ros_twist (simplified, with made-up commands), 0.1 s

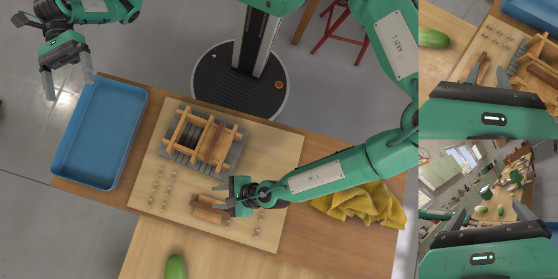R 604 -247 405, 76 65 -7, 58 -72 -38, 110. L 669 173 138, 32 -62 -72, -89 -46 0, 40. Camera 700 180 1051, -19 -11 -97, -45 90 -2

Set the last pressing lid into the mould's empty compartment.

right_twist: {linear: {x: 0.000, y: -0.003, z: -0.001}, angular: {x: 0.00, y: 0.00, z: 0.00}}
right_gripper: {position: 0.110}
left_twist: {linear: {x: 0.080, y: 0.019, z: -0.076}, angular: {x: 0.01, y: -0.01, z: -0.68}}
left_gripper: {position: 0.040}
